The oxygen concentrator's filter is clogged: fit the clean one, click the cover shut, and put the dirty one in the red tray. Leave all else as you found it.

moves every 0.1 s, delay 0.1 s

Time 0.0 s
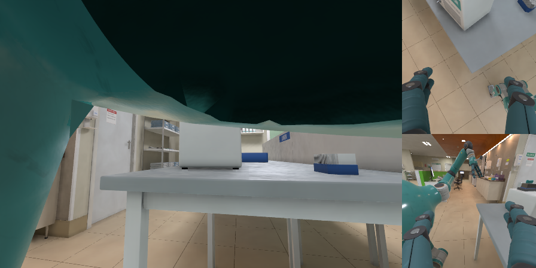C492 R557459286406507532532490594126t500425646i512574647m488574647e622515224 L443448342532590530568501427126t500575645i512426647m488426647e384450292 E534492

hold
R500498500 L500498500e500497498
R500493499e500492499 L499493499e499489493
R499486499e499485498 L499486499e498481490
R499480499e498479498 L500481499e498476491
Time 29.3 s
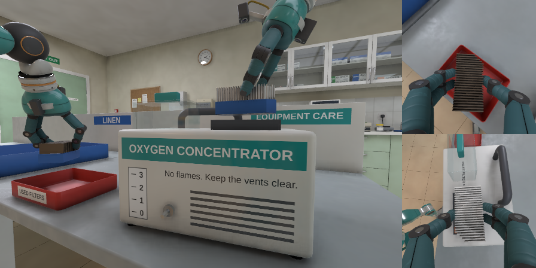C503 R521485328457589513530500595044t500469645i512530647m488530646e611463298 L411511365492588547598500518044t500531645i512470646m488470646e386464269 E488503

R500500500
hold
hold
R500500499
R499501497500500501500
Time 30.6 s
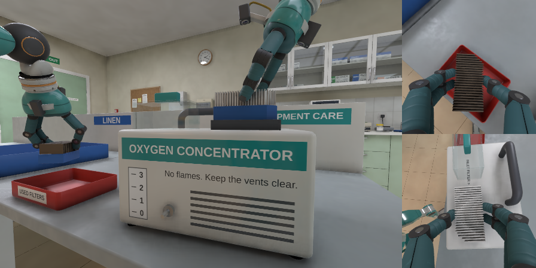C503 R520488325455588513530501595044t500469645i512530647m488530646e612463297 L411511365491588547598500519044t500531645i512470646m488470646e386464269 E488503

R500506500
R500506500
R500505500
R500504500
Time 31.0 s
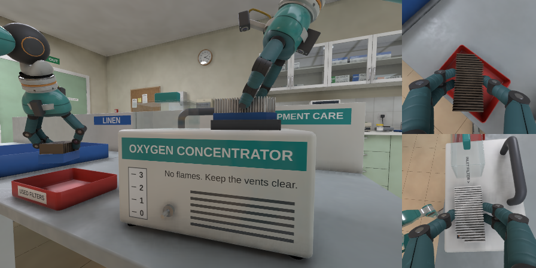C503 R520490325455588513530501595044t500469645i512530647m488530646e613464296 L411511365491588547598500519044t500531645i512470646m488470646e386464269 E488503

R500504500
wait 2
R500500500t500512497i500490498m500490498
Rt500505499i500496499m500496499
Rt500499500i500501500m500501500
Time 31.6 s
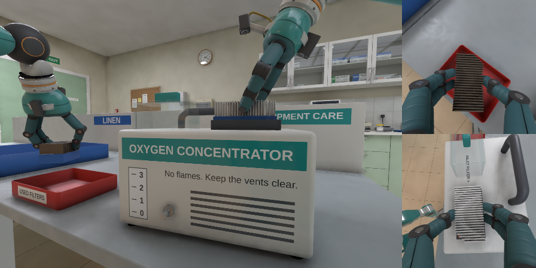C503 R520491325455588513530501595046t500468645i512531647m488531646e613465296 L411511365491588547598500519044t500531645i512470646m488470646e386464269 E488503

Rt500498500i500502500m500502500
R500499500t500497500i500503500m500503500
R500497500t500496500i500504500m500504500
R500487500t500490500i500510500m500510500
R497476501t500483500i500517500m500517500
R484472504t500484500i500516500m500516500
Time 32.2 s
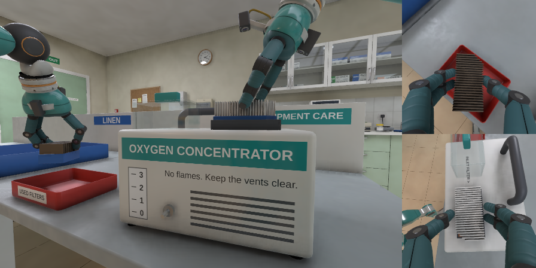C503 R520490325455588513530501595053t500465645i512534647m488535646e613464296 L411511365491588547598500519044t500531645i512470646m488470646e386464269 E488503

R469474509
R457482514500500499500 L499500500
R450490516
R449493516501501499500
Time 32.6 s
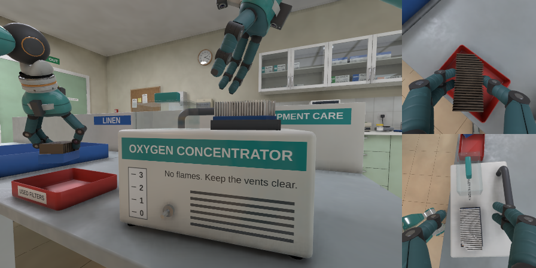C503 R508478329455589513530501595087t500448646i512551647m488552647e598461307 L411511365491588547598500519044t500531645i512470646m488470646e386464269 E488503

R453494515
R463497511
R474500508500500500500
R487501504
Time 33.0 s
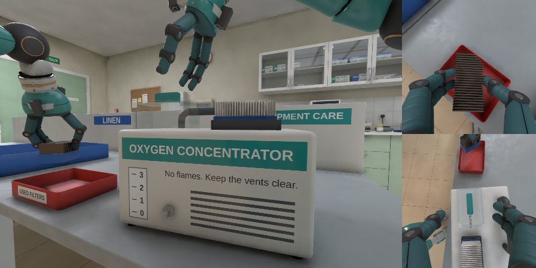C503 R490476335457589514531500595088t500447646i512552647m488552647e578459315 L411511365491588547598500519044t500531645i512470646m488470646e386464269 E488503

hold
hold
hold
R500509501t500507500i500496500m500496500e505501499
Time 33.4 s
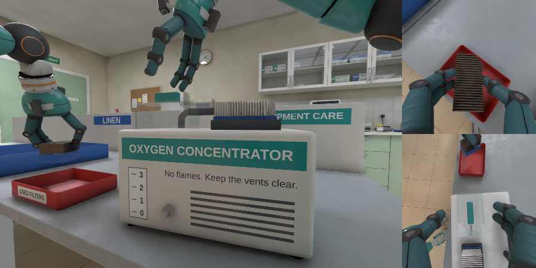C503 R485476336457589514531500595088t500447646i512552647m488552647e574459315 L411511365491588547598500519044t500531645i512470646m488470646e386464269 E488503

R500519501t500508500i500495500m500495500e505507500
R500527501t500506500i500495500m500495500e508514500
R500530501t500501500i500495500m500495500
R500524501501499500500i500495500m500495500
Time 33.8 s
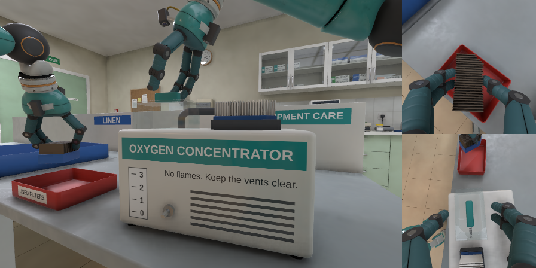C503 R485482336457589514531500595078t500453646i512548647m488548647e577462315 L411511365491588547598500519044t500531645i512470646m488470646e386464269 E488503

R500517500t500501500i500495500m500495500
R500508500t500502500i500495500m500495500
Rt500503500i500495500m500495500
Rt500504500i500495500m500495500
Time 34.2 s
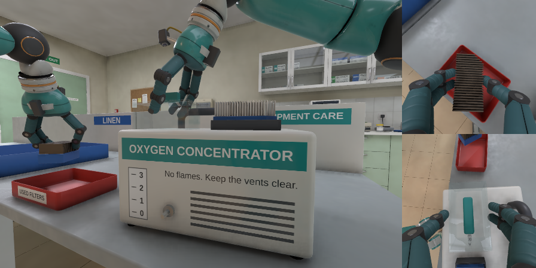C503 R485492337457589514530499596071t500454646i512542647m488542647e578466315 L411511365491588547598500519044t500531645i512470646m488470646e386464269 E488503

Rt500504500i500495500m500495500
Rt500505500i500495500m500495500
Rt500506500
Rt500519497i500487498m500487498
Rt500531492i500478495m500478495
Rt500534490i500474494m500474494
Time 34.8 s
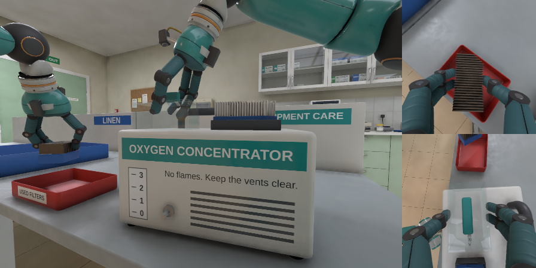C503 R485491337457589514530500596061t500460645i512537647m488538647e578466315 L411511365491588547598500519044t500531645i512470646m488470646e386464269 E488503

Rt500534490i500472493m500472493
R500498500
R500489500
R501477500
R504465499
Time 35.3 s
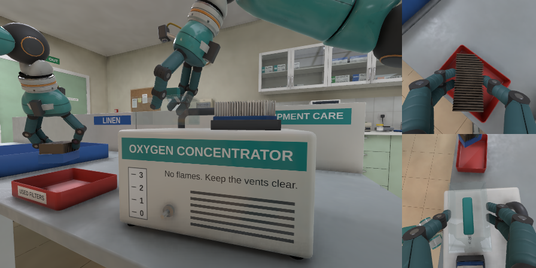C503 R484488337456589514530500596060t500460645i512537647m488537646e578465315 L411511365491588547598500519044t500531645i512470646m488470646e386464269 E488503

R509459496
R524468492
R539482488
R547493486
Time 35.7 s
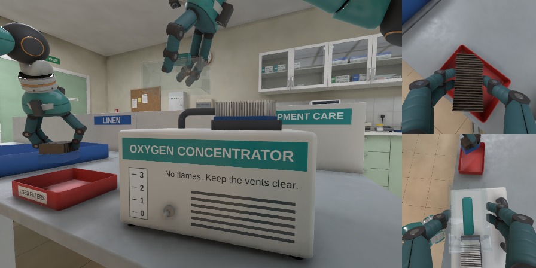C503 R492474334457589514530499595060t500460645i512537647m488537646e580458314 L411511365491588547598500519044t500531645i512470646m488470646e387464269 E488503

R549498484
R549502484e547500476
R545505486500501500500e546498472
R531517491e535504478
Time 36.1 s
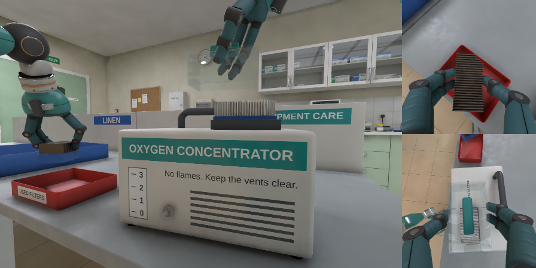C503 R513473328456589515530499595060t500460645i512537647m488537646e599458306 L411511365491588547598500519044t500531645i512470646m488470646e386464269 E488503

R515528495
R504529499
R500521501
R500512500
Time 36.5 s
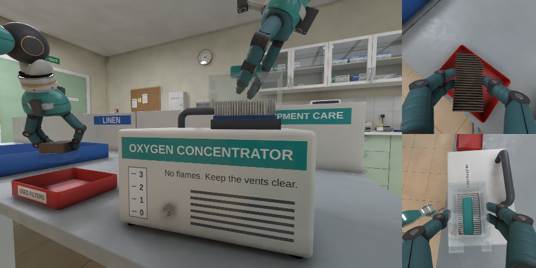C503 R519483326456589515531499595060t500460645i512537647m488537646e610461298 L411511365491588547598500519044t500531645i512470646m488470646e386464269 E488503

hold
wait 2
R499501500
R499504500
R499506499
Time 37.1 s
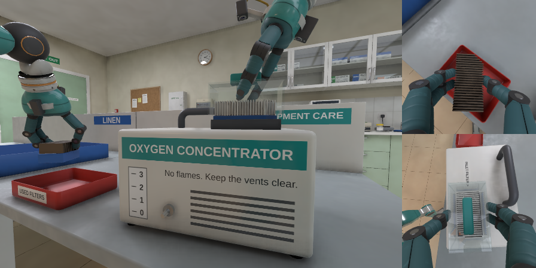C503 R519486326456589515531499595060t500460645i512537647m488537646e611462298 L411511365491588547598500519044t500531645i512470646m488470646e386464269 E488503

R500507499
R501509500
R500511500
R500512500
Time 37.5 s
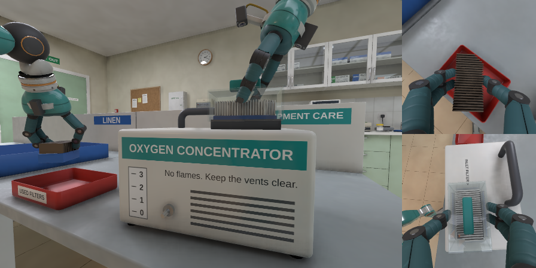C503 R519489325456589515531499595060t500460645i512537647m488538646e612464297 L411511365491588547598500519044t500531645i512470646m488470646e386464269 E488503

R500512500
R500512500
R500515500
R499515500
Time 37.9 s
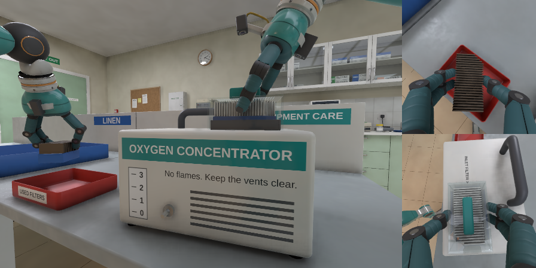C503 R519492326456588515531499595060t500461645i512538646m488538646e613465297 L411511365491588547598500519044t500531645i512470646m488470646e386464269 E488503

R499513500
R499507500
R499501500
R499499500
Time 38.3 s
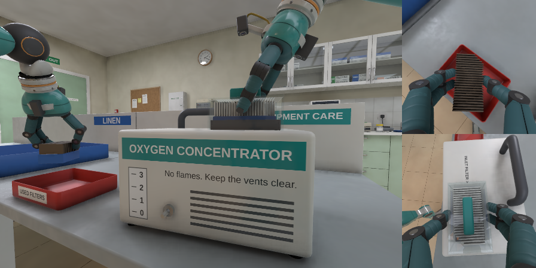C503 R519492326456588515531499595060t500461645i512537646m488538646e613465297 L411511365491588547598500519044t500531645i512470646m488470646e386464269 E488503

R499498500
hold
hold
hold
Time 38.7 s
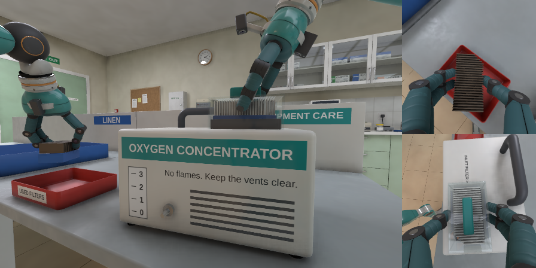C503 R519491326457589515531499595060t500460645i512537646m488537646e612465297 L411510365491588547598500519044t500531645i512470646m488470646e386464269 E488503

Rt500518497i500486498m500486498 L500510500
R499499500t500499500i500499500m500499500 L500521501500500499500
Rt500499500i500501500m500501500 L500532501
R499500500t500498500i500502500m500502500 L500536501
Rt500497500i500503500m500503500 L500533500501499500500
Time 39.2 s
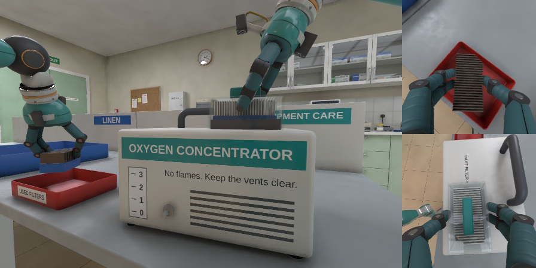C503 R519491326457589515531499595063t500458645i512539647m488539646e612465297 L411517366492588547598499519044t500531645i512470646m488470646e386468269 E488503

Rt500493500i500508500m500508500 L500525500
Rt500485500i500516500m500516500 L500518500500500500500
R501498500t500482500i500520500m500520500 L500512500e501502501
R500488500 L500506500
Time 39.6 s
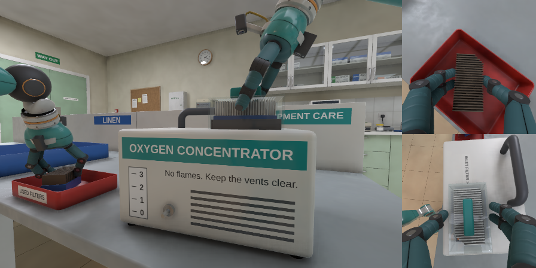C503 R519491326456589515531499595080t500450645i512547647m488547647e612465297 L411530366492588547598499519044t500531645i512470646m488470646e386473270 E488503

R500476499t500493500
R499463499
R498454500
R493451502
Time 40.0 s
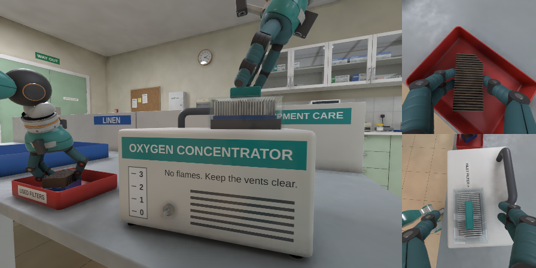C503 R519484325456589515531499595107t500438645i512562647m488562647e609461299 L411531366492588547598499519044t500531645i512470646m488470646e386473270 E488503

R488454503
R488464502
R491476502
R495488502
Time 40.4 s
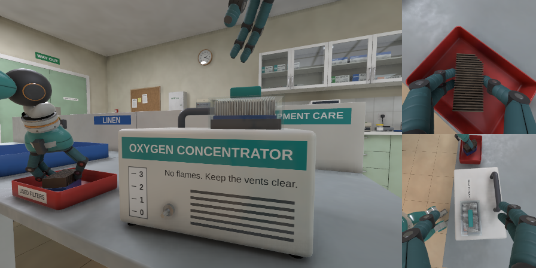C503 R515463326456589515531500595108t500437645i512562647m488562647e599454304 L411531366492588547598499519044t500531645i512470646m488470646e386473270 E488503

hold
R500500500
hold
Lt500490498i500508499m500508499
Lt500497500i500503500m500503500
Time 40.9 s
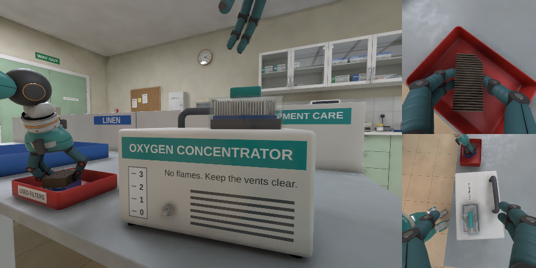C503 R514458327456589515531499595108t500437645i512562647m488562647e597452305 L411531366492588547598499519046t500532645i512469647m488469647e386473270 E488503

Lt500501500i500499500m500499500
L500500500t500502500i500498500m500498500
Lt500503500i500497500m500497500
Lt500504500i500496500m500496500
L500497500t500511500i500489500m500489500
L500487500t500510500
L500474500
L500460498
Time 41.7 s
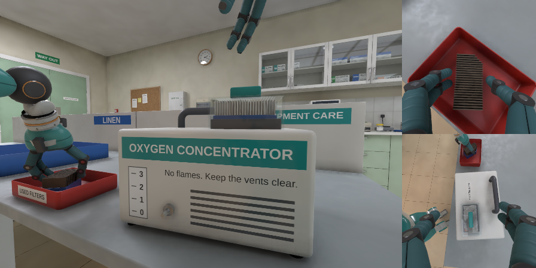C503 R514459327456589515531499595108t500437645i512562647m488562647e597452305 L411529366492588547598499519065t500542645i512459647m488459647e386472270 E488503

L501451495
L503451486t500501500i500499500m500499500
L505455479
L504466480
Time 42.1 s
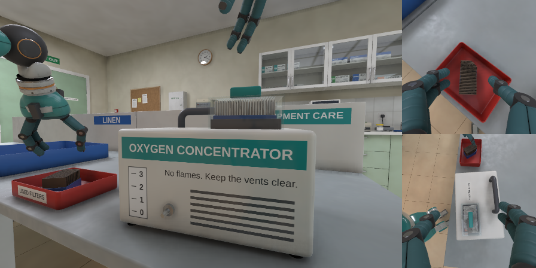C503 R514459327456589515531499595108t500437645i512562647m488562647e597452305 L412510363492588547598499519071t500544645i512457647m488457647e385463267 E488503

L504476486
L502488493
hold
hold
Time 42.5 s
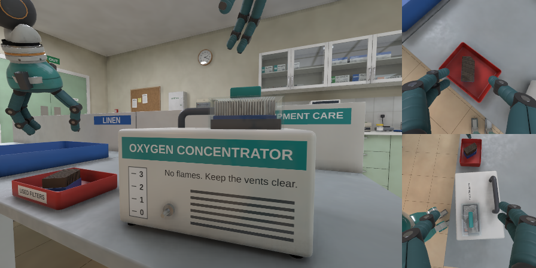C503 R514459327456589515531499595108t500437645i512562647m488562647e597452305 L413499356492588548598499519071t500545645i512457647m488457647e382458263 E488503

hold
hold
hold
hold
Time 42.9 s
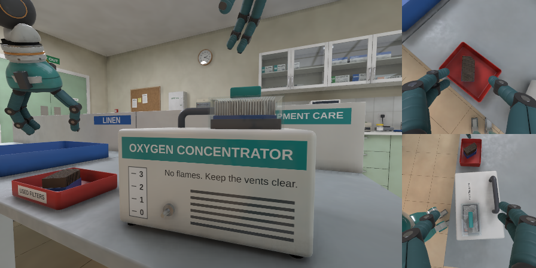C503 R514459327456589515531499595108t500437645i512562647m488562647e597452305 L413499356492588547598499519071t500545645i512457647m488457647e382458263 E488503

hold
hold
hold
hold
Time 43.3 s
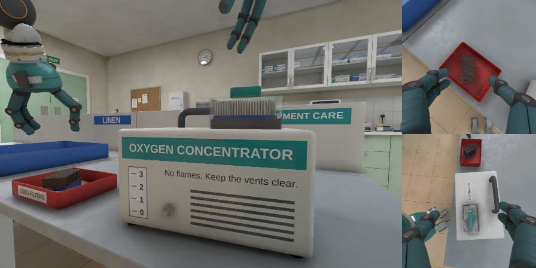C503 R514459327456589515531499595108t500437645i512562647m488562647e597452305 L413499356492588547598499519071t500545645i512457647m488457647e382458263 E488503

done
